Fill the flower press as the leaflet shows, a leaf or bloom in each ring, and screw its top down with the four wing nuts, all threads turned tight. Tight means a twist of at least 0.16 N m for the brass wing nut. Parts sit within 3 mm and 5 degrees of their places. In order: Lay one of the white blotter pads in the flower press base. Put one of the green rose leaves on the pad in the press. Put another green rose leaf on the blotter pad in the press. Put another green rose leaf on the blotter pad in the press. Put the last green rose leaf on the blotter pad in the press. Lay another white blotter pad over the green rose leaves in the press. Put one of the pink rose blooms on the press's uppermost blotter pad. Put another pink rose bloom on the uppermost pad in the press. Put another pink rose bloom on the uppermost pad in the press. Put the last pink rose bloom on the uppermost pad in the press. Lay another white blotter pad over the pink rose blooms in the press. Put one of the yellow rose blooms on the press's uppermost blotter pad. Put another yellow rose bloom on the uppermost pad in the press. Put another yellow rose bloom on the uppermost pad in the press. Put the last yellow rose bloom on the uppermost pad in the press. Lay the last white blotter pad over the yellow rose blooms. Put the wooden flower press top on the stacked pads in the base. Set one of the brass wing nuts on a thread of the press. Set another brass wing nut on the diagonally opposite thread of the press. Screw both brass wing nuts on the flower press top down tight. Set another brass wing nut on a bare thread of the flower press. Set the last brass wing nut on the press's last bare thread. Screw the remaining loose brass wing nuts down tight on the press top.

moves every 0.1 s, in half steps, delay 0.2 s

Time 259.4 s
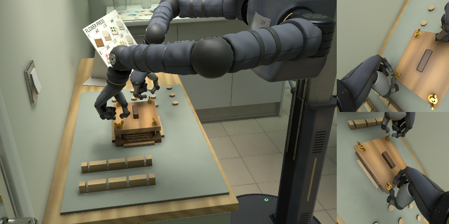C527 R478634545522595520428530438008t517531607i518564608m506543574r490540566l479539560e500572631 L456634499529596495594470483008t517470606i518437608m507457574r490460566l478461559e522562443

R500500496500394500500 L502498500500394500500e483490533
R502502496500394500500 L504500500500394498500
R502500498498392500500 L504500502500392498500e480498545
R502502500500388500500 L504502502500386498500
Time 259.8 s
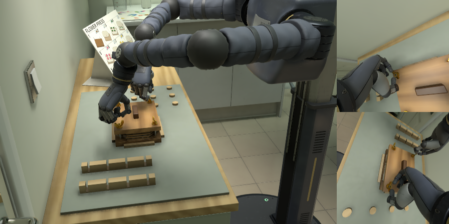C527 R478634545502595530495530405008t517530607i518563608m506543574r490540566l479539560e499574628 L457634500524596517578471556008t517470606i518437608m507457574r490460566l478461559e519560449

R502508498500384500500 L502508502498384500500
R504518498500386500500e484510453 L502520504498388500500e480524549
R502516498500424500500e491502468 L502518504500424500500e489516534
R500506500500470500500 L502506502500470498500
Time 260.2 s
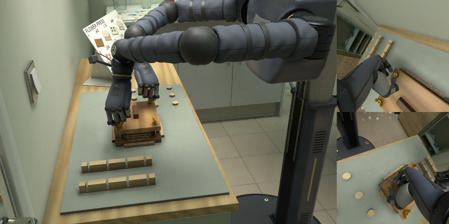C527 R477636544479596520569529434008t517530607i518563608m506543574r490540566l479539560e496577619 L457635500502596529508471595008t517470606i518437608m507457574r490460566l478461559e515563459

hold
hold
R500510500500546500500 L500510498500544500500
R498518500500592500500 L498520496500588502500
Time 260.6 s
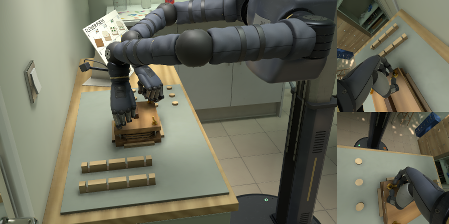C527 R477637544475596515583529452008t517530607i518563608m506543574r490540566l479539560e495577618 L457637501496596529485471595008t517470606i518437608m507457574r490460566l478461559e514564461

R496512502500608500500e514498543 L498514498502602500500e512492457
R496502502500608502500 L500502498500602500500e514486461
R498500504500608502500 L498500500498600504500
R498502504498608500500m500501500 L498500500496600506500
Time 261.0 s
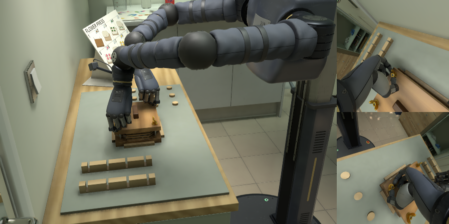C527 R478639544487596526545529416008t517530607i518563608m506543574r490540566l479539560e497577624 L457639500511596527535470589008t517470606i518436608m507457574r490460566l478461559e516564455

R498502504498606500500 L498500500495600512500e520494457
R500502504496602502500t501500500 L498500500493596518500t499499501
R502502504492600506500e511516518 L498502500497594522500e526498453
R502502504487600513500 L498502500501592522500
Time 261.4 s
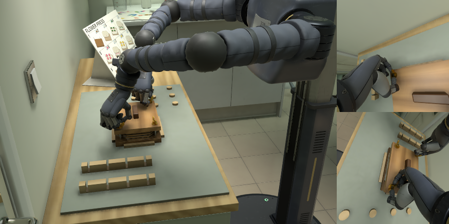C527 R478640545511596526461529413008t517530607i518564608m506544574r490540566l479539560e500575631 L457639499521598508592478532009t518470606i518436608m507457574r490460566l478461559e522562444

R502502502487592517500 L500500500503584520500
R502502502491580516500i499500500 L500502498505574518500e523500467
R502502500495572514500t501500500 L498504498509568514500
R502502500497568514500 L498500500506562508500
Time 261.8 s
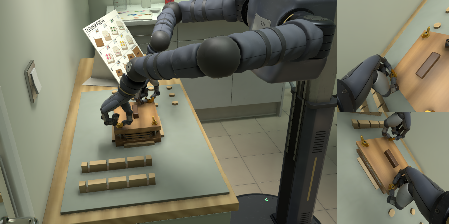C527 R478640545514599507410516459009t517530607i518564608m506544574r490540566l479539560e502581632 L456640499506600497594493467008t517470607i518436608m507457574r490460566l478461559e527563435

R502502500501564514500 L498500500504558504500t499500499i500501499
R502502500503562514500i500499500e482518445 L496502500502558502500e504556496
R502502498503566512500 L498502500502556500500e500566504
R502502498502580506500e479508423 L500500500502552500500
